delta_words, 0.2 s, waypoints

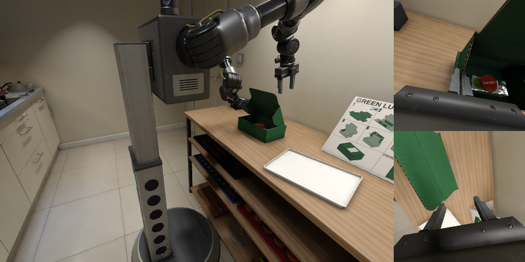R 462 212 973, 19 97 11, 90 -22 38, 66. L 309 377 1129, 70 63 35, 45 0 -89, 2. Base. Camera 499, -1 42 91, 100 1 0

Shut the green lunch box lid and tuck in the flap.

R left 28 down 5 away 37 tipnear 2 ccw 3 L left 1 down 1 tipaway 0 close 2 B500500500
